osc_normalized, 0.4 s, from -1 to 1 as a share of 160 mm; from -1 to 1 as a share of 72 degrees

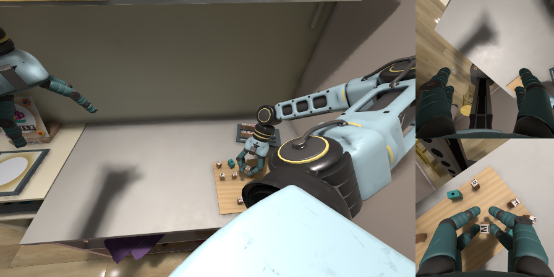R 213 -401 902, -9 46 -88, 98 19 0, 13, tips 19 -15 131, 19 14 131, -19 16 132, -19 -16 132. L 513 -31 1225, 0 0 -100, 0 -100 0, 112, tips 19 66 131, 19 -66 131, -19 -66 131, -19 66 131. Base. Camera 105 -60 1458, 44 -48 -76, -74 -68 0

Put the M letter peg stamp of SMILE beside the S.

[0.049, -0.222, 0.003, 0.004, 0.000, 0.225, 0.75, 0.000, 0.000, 0.000, 0.000, 0.000, 0.000, 0.000, 0.000, 0.000, 0.000, 0.008, -0.005, 0.002, -0.002, -0.001, 0.000, 0.000, 0.000, -1.00, 0.000, 0.000, 0.000, 0.000, 0.000, 0.000, 0.000, 0.000, 0.000, 0.000, 0.000, 0.000, 0.000, 0.000, 0.000]
